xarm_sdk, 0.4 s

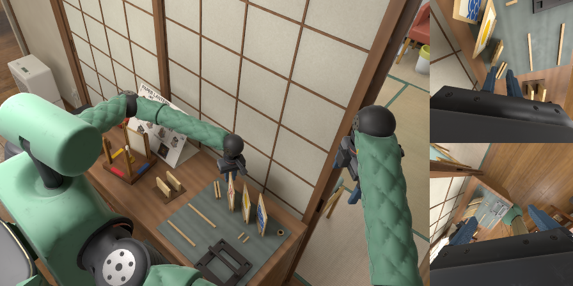R 619 -482 680, 0 0 -100, -67 -75 0, 110. L 701 -38 228, 2 -1 -100, -88 47 -2, 22. Camera -52 -600 1392, 53 46 -71, 69 -73 4
right.set_servo_cartesian([618.6, -482.1, 679.6, -179.9, 0.3, -41.7])
right.set_gripper_position(850)
left.set_servo_cartesian([701.0, -37.8, 228.2, -179.0, 0.0, -118.2])
left.set_gripper_position(169)

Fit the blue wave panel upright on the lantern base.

right.set_servo_cartesian([618.4, -481.7, 679.9, -179.9, 0.3, -41.7])
left.set_servo_cartesian([716.7, -135.6, 218.2, -178.4, 0.0, -124.7])
